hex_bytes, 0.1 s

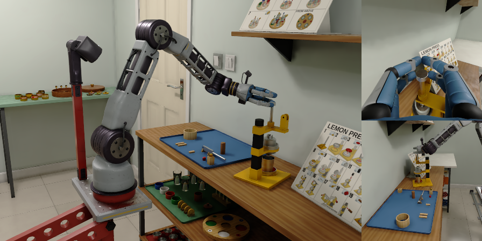R 380 294 1422, 90 18 -39, -40 -1 -92, 0, tips 18 -7 146, 18 7 146, -18 20 147, -18 -20 146. Base. Camera 1449, 0 26 96, 100 -1 0

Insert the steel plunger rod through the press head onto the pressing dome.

781802816800800800FFF800800800800800800800800800800800800800800800
